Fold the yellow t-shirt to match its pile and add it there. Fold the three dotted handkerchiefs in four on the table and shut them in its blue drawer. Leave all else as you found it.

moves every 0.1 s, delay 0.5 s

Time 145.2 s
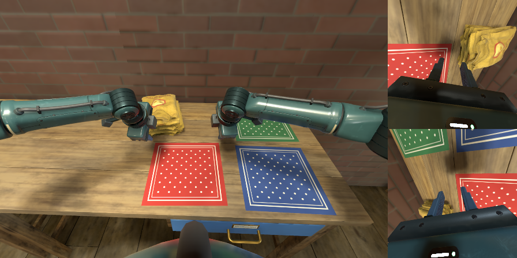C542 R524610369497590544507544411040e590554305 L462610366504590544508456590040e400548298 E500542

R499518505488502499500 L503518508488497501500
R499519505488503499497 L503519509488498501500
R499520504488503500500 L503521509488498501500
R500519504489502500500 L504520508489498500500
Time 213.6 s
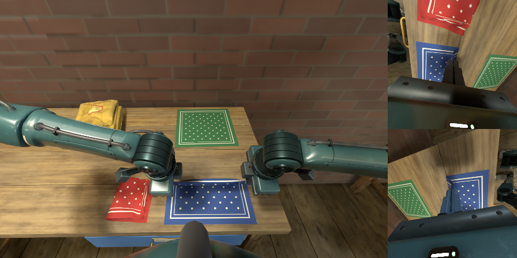C542 R542618318500595532501532405002e615562285 L483618318500595532499468595002e411548304 E500542

R500513487503500500500 L499513487504500501500
R500513488504500500500 L500513487503500500500
R500512488504500500500 L500512489503500500500
R500511489504500500500 L500512490503500500500e508510501
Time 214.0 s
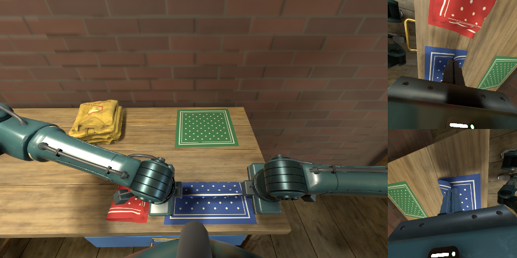C542 R542624312500593538501538407002e616566282 L483625311500593537499463593002e412554304 E500542

R500512490504500500500 L500512490504500500500
R500511491503500500500 L500511491503500500500
R500506495 L500506494502500500500
hold
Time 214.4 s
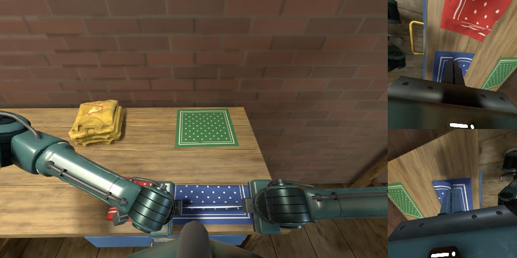C542 R542630306500591542500542409002e616571279 L483631306500591542499458591002e415560304 E500542

hold
hold
hold
hold
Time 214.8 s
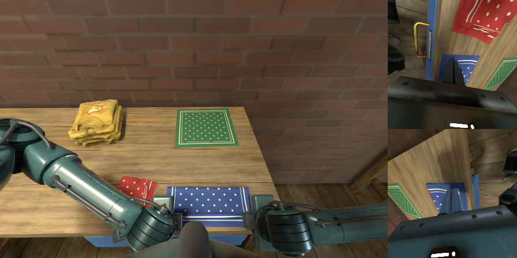C542 R542634302500588547500547412002e616574277 L483635302500588547499453588002e418564304 E500542

R500500501
hold
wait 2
R500500498 L500500498
R500500496500500500512 L500501496500500500512
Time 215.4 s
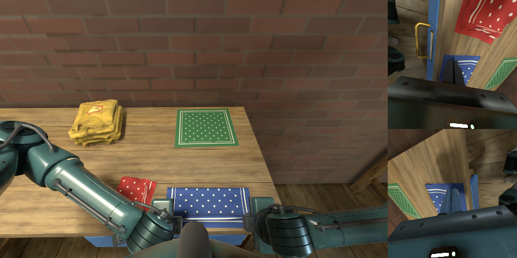C542 R542634302500588547500547412002e616574277 L483635302500588547499453588002e418564304 E500542

R500500496
L500500499
R500500500
hold
hold
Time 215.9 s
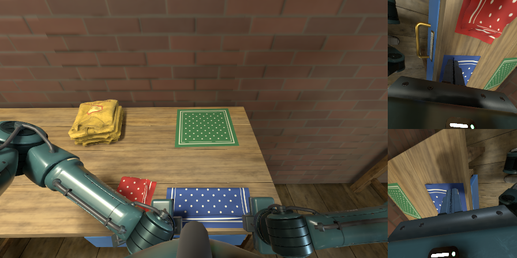C542 R542634302500588547500547412007e616574277 L483635301500588547499453588007e418564304 E500542

L500500499
R500500497499500500500 L500500497499500500500
R500500493498500500500 L500500494497500500500
R500500492497500500500 L500500493496500500500
R500500492496500500500 L500500492496500500500
R500500493496500500500 L500500492497500500500
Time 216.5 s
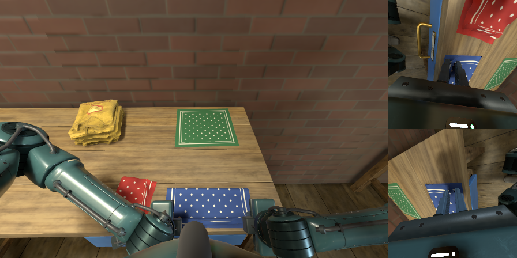C542 R542634301500588547500547412014e616574277 L483635300500588547499453588014e418564304 E500542

R501500493497500500500 L500500492497500500500
R501500492497500500500 L500500492496500500500
R500500493496500500506 L500499493496500500506
R500495499494500500500e500492505 L500494499495500500500
